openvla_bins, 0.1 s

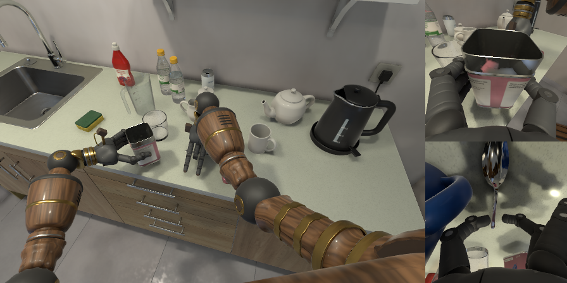R -60 42 853, -18 68 71, -14 70 -70, 18, tips 0 -18 129, 23 103 129, 0 17 131, -23 100 131. L -247 12 769, 84 -22 49, 50 64 -58, 74, tips 0 49 145, 23 -43 146, 0 -43 146, -23 -43 146. Camera 679, 0 -67 -75

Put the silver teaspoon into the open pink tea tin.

128 131 131 128 128 128 36 128 128 128 128 128 128 128 128 128 128 128 128 128 128 128 128 128 128 120 128 128 128 128 128 128 128 128 128 128 128 128
